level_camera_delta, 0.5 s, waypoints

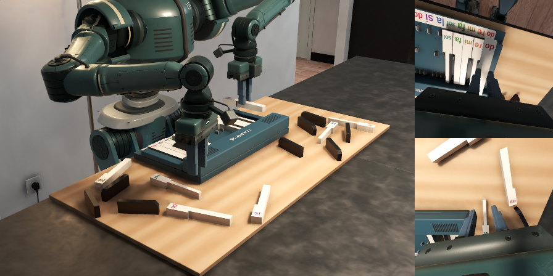R -25 493 995, -1 100 0, -44 0 -90, 34. L 107 488 1423, 1 100 0, 63 -1 78, 15. Base. Camera 587, 0 40 92, 100 1 0

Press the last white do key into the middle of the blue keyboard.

R503532419499491500500 L500500500500500500485 B500500500
